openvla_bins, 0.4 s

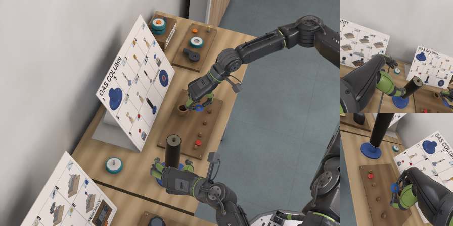R 102 -17 1707, -4 62 79, -93 27 -26, 15, tips 17 25 107, 17 66 108, 7 44 67, -10 42 60, -21 40 55. L 8 147 1383, -10 -30 95, 99 -1 10, 73, tips 15 -3 124, 24 -91 125, 6 -91 125, -10 -40 66, -22 -39 59. Base. Camera 1427, 4 -62 -78

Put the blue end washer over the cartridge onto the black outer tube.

105 144 62 128 146 150 31 128 128 128 128 128 128 128 128 128 128 128 128 128 128 128 82 145 125 136 128 123 195 128 128 128 128 128 128 128 128 128 128 128 128 128 128 128 128 128 128
